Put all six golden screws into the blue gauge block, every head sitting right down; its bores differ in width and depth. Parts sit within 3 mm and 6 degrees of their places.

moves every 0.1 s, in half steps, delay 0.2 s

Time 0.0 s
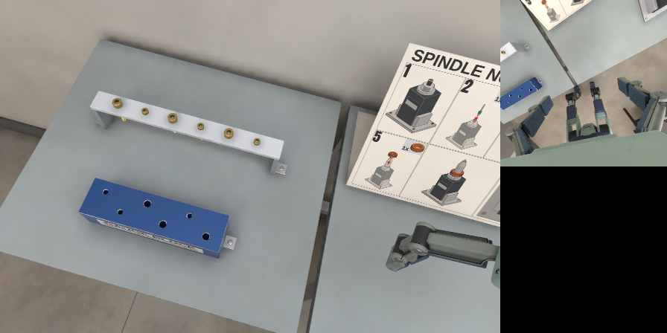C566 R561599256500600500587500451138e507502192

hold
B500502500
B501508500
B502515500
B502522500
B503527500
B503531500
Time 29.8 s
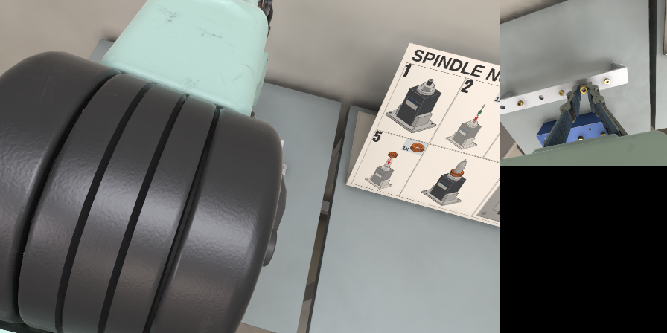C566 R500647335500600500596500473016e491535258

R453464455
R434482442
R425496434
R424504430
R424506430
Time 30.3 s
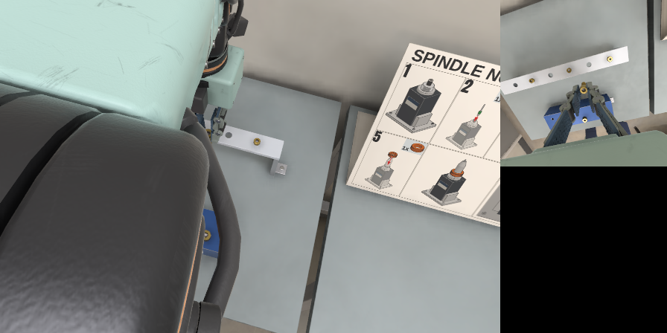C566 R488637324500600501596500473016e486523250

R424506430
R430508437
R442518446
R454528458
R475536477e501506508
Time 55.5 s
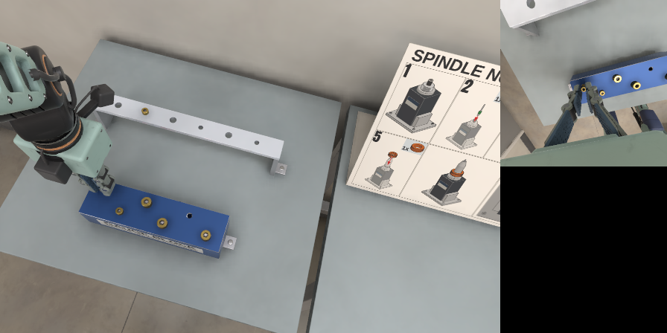C566 R444654307500600500596500473011e466520250

R502510499
R502512499
R502512499
R502512499
R502514499
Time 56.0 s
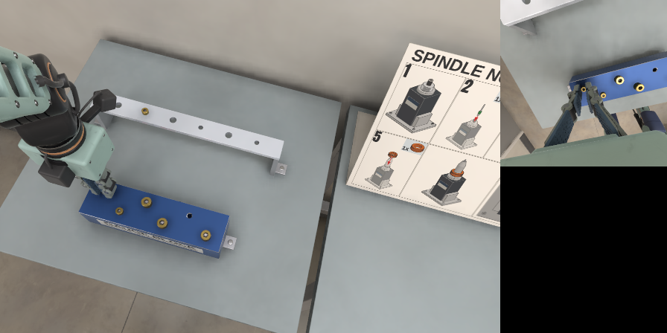C566 R444657307500600500596500474011e466521251

R500500500
hold
hold
hold
hold
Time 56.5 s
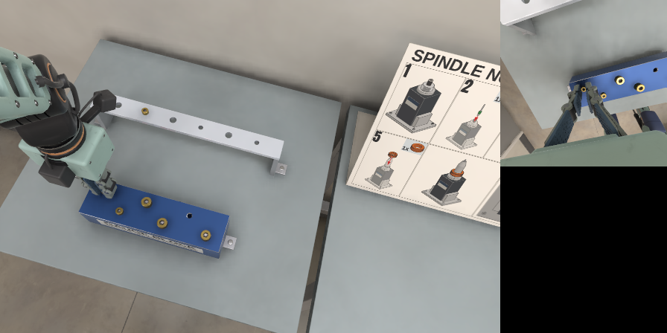C566 R444657307500600500596500473011e465521252

hold
R502500499500500500519
hold
hold
hold
R498496501
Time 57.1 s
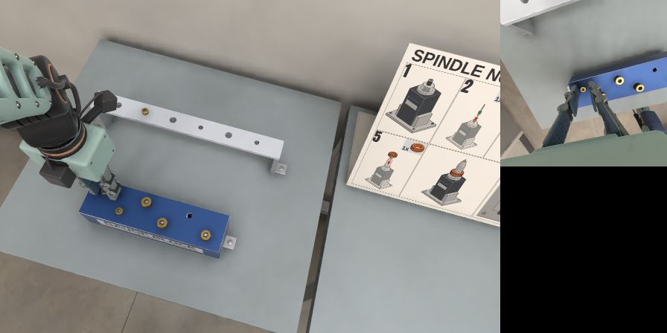C566 R445657307500600500596500473030e465521252

R500482500
R501464504
R507446515
R511440534
R522454560
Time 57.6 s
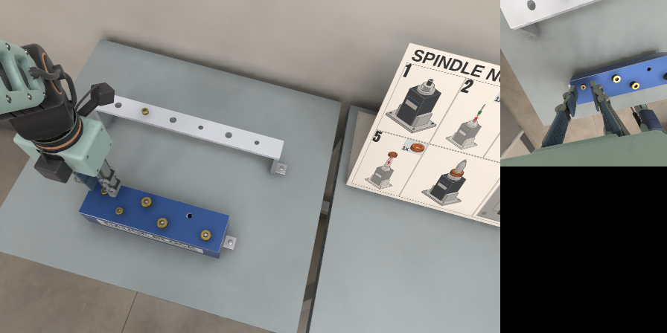C566 R445651307500600500596500473030e466519249

R532476582
R537492591
R536498594
R534502588
R531504580
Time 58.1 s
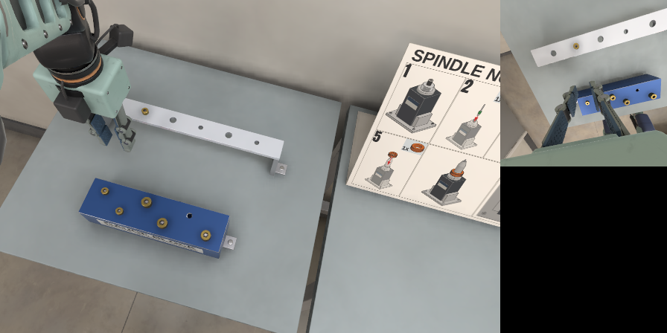C566 R452643327500600499596500474030e469523253

R527510569
R520518552
R512528530
R504532511
R501524502
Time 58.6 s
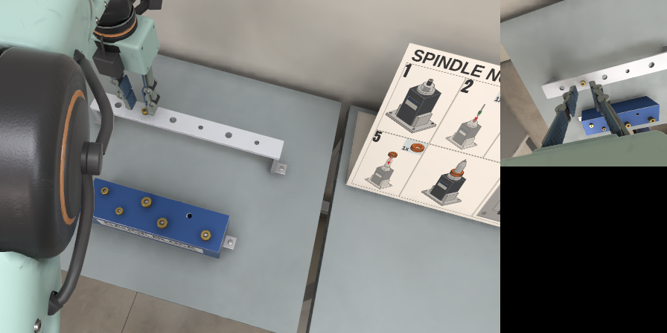C566 R459646345500600499596500473030e472538266

R500514500
R500506500
hold
hold
hold
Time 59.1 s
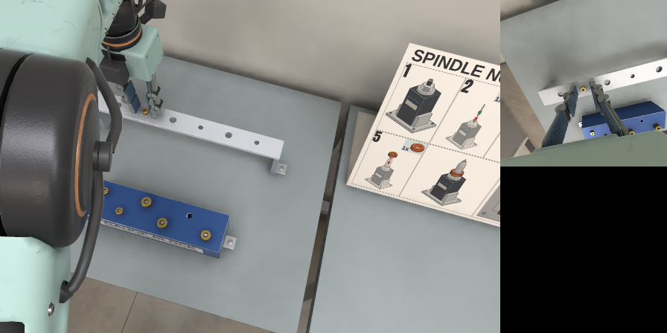C566 R459650346500600500596500473030e472542268

hold
R500500500500500500470
hold
hold
hold
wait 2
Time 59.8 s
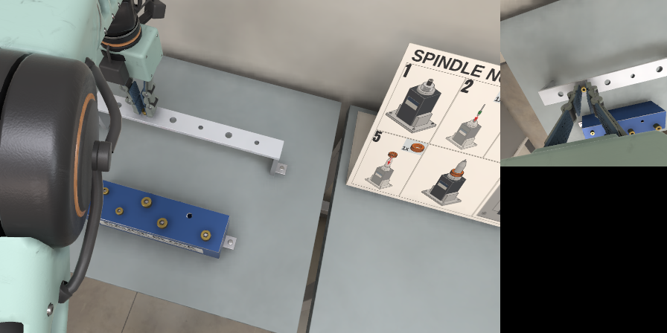C566 R459650346500600500596500473012e471542268

R500496500
R500488500
R500478500
R500462500
R504452492
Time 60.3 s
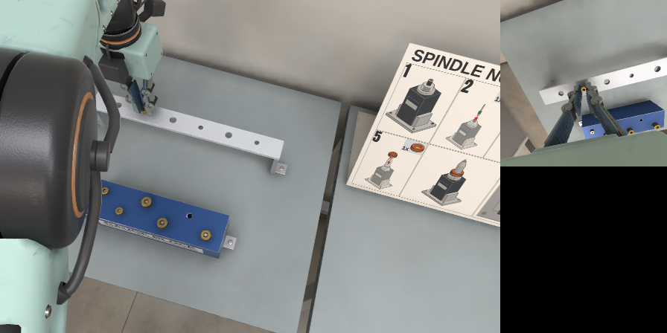C566 R459649346500600500596500473011e471541267

R515454468
R525466443
R536484425
R542498416
R542504412
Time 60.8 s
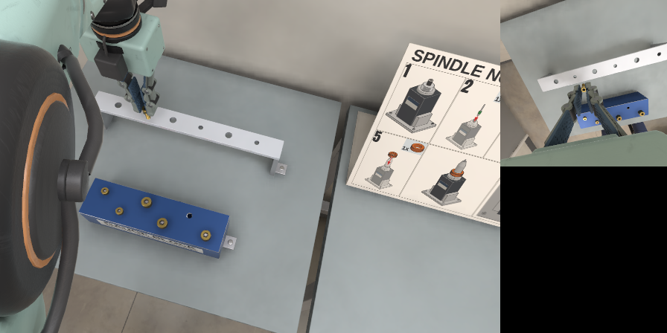C566 R463638337500600501596500473011e473531260

R540504411
R540504411
R540506413
R540508417e519470449
R536512425
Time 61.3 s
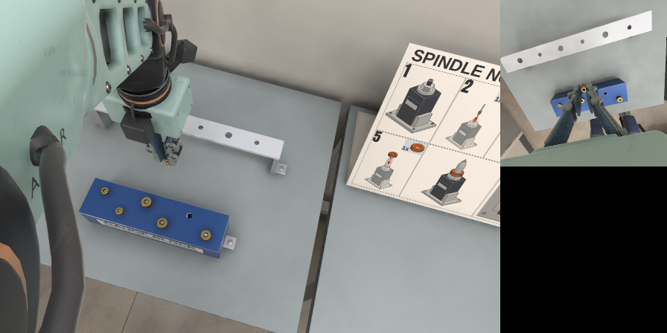C566 R475639313500600501596500473011e478517244

R530520439
R520530458
R509534478
R504534492
R501524497
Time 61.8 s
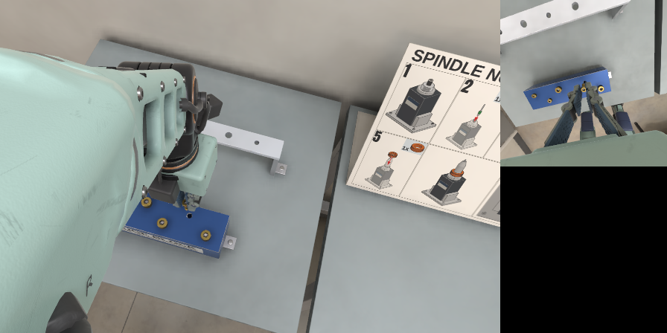C566 R483645297500600500596500474011e482512235

R500514500
hold
hold
R500500500
hold
hold
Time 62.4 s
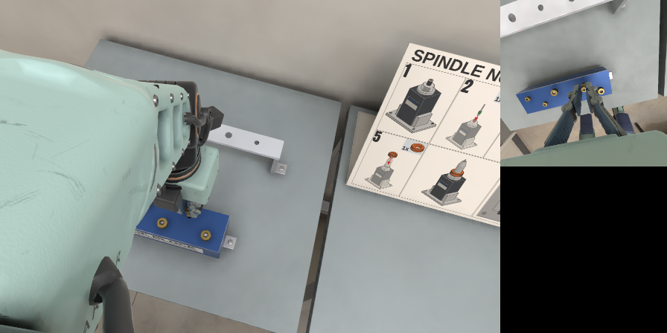C566 R483649296500600500596500474011e483514238

hold
R500504500
R500508500
R500510500
R499510498
R499512498
R500512500
